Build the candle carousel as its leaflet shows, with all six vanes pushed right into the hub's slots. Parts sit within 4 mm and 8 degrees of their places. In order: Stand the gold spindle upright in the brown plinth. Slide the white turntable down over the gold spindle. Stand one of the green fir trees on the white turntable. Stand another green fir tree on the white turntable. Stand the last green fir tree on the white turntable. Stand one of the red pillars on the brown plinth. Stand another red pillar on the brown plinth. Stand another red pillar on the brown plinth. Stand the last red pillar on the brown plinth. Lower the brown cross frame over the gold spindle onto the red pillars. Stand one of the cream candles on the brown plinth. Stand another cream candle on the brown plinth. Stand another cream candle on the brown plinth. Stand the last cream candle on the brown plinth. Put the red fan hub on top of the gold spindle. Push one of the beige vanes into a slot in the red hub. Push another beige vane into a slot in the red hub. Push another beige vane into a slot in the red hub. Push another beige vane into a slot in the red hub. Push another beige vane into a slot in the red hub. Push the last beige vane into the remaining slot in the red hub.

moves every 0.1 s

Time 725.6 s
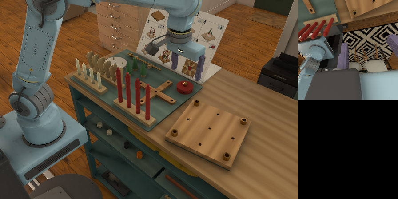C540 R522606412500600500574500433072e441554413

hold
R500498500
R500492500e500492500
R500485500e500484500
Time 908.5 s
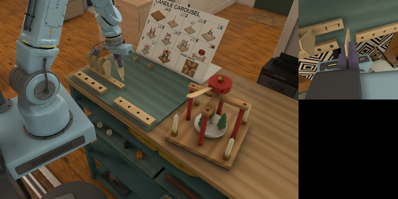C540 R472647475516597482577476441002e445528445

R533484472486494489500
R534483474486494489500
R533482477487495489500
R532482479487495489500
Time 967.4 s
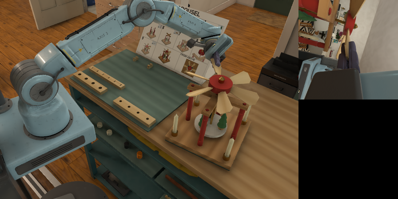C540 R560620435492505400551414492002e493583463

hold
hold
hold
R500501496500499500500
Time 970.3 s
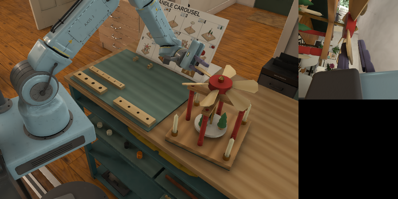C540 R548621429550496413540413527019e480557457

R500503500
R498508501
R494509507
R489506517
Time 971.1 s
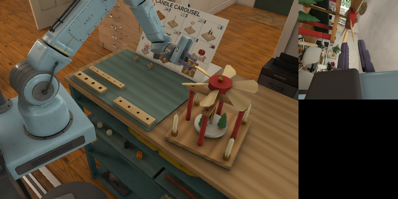C540 R540624442550496413540413528019e474558465

R480493525
R486495518
R493497510
hold
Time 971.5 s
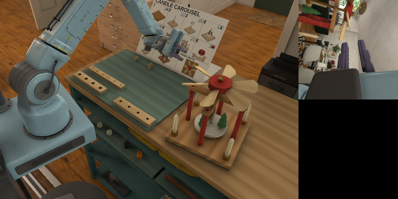C540 R532621452550496413540413527019e469557469

hold
hold
hold
hold
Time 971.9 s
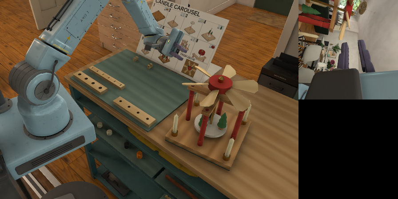C540 R532621452550496413541413527019e469557469

hold
hold
hold
hold
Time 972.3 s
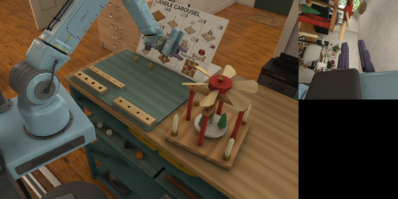C540 R532621452550496413540413527019e469557469

done
